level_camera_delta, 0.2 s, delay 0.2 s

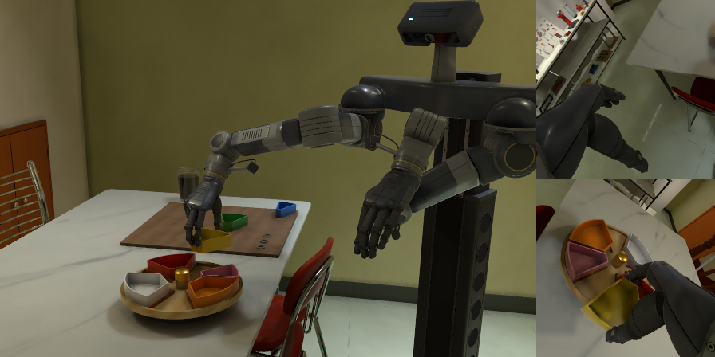R -150 499 1379, 0 100 0, -50 0 -87, 84, tips 15 -2 125, 24 97 126, 6 97 125, -10 42 56, -22 42 51. L 215 383 1033, 0 100 0, 71 0 71, 96, tips 15 12 123, 21 -106 124, 4 -106 125, -12 -107 122, -28 -104 102. Base. Camera 627, 0 25 97, 100 -1 0

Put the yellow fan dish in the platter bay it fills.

R503507448499507500485t501514501i499493501m499493500r500499501l500500500 L500500500 B500500500
